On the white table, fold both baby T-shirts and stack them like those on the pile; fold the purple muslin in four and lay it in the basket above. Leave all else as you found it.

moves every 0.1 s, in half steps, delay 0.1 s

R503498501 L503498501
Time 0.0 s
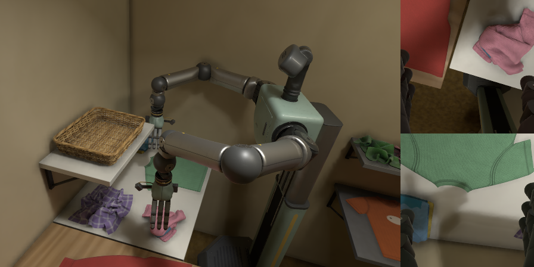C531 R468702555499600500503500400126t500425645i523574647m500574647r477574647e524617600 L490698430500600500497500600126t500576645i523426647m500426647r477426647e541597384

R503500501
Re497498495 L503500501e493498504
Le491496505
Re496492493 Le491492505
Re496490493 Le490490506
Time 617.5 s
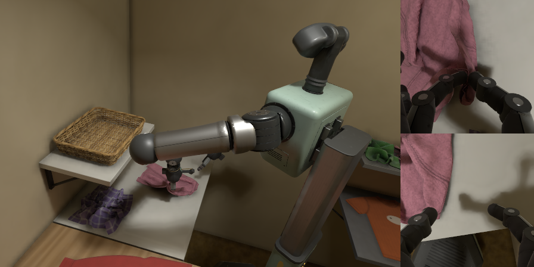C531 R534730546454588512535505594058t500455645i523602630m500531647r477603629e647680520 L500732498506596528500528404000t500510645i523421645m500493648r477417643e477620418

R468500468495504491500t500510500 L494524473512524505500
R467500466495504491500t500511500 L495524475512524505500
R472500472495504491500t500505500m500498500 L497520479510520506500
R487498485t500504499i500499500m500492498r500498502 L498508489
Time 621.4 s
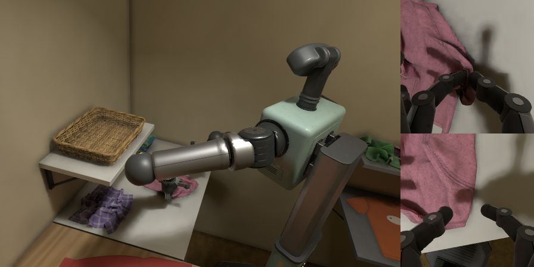C531 R523730538464593509537505593032t500474645i523602629m500524647r477600631e626694512 L498738492509593536476538410000t500510645i523421645m500493648r477417644e476628405

R467506519501468495500t500504499i500499500m500495499
R467506519503468494500t500499501i500501499m500504501e444474535
R468506521503466494500i500502498e443470545
R469506522503468494500i500503498m500504501r500504496
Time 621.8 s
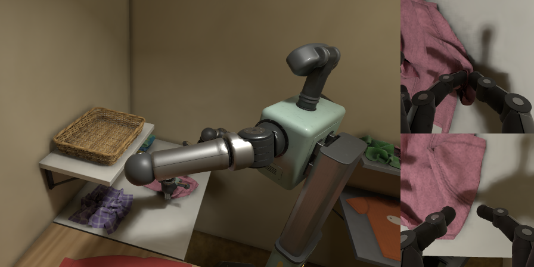C531 R516733542468595502514502599025t500477644i523599632m500519646r477599633e613690515 L497738492509593536476538410000t500510645i523421645m500493648r477417644e476628405

R469506522500468493500i500504496
R468506521500468493500i500503497
R467506519503468494500
R468506521503468494500
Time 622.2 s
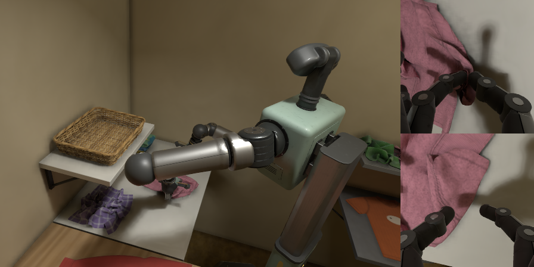C531 R508734546474596496490501599030t500475645i523602629m500523646r477599633e602683524 L498738492509593536476538410000t500510645i523421645m500493648r477417644e476628405

R468506521501468495500
R470506520501468495500
R470504520503468494500
R480502514502480496500
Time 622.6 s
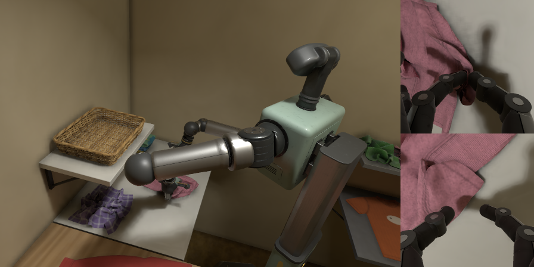C531 R500736551480598492466500594030t500475645i523603629m500523646r477599633e592672534 L497738492509593536476538410000t500510645i523421645m500493648r477417644e476628405

hold
hold
hold
R505498501
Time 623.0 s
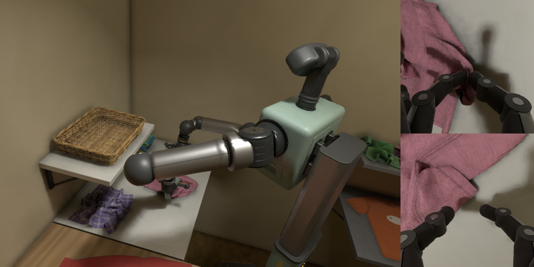C531 R497737552483598492457500591030t500475645i523603629m500523646r477599633e588666537 L497739492509593536476538410000t500510645i523421645m500493648r477417644e476628405

R503498501500498500500
Rt500499500m500501500
R499504498t500496500m500504500
R498514497501500497500
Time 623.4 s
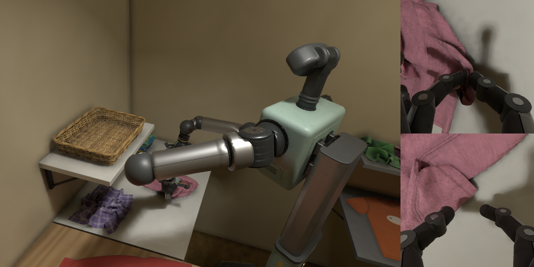C531 R497737553483598492457500590030t500475645i523603629m500523646r477599633e588666537 L497739492509593536476538410000t500510645i523421645m500493648r477417644e476628405

R494518497
R493520495501500497500
R493522495501500497500
R494520497501498497500
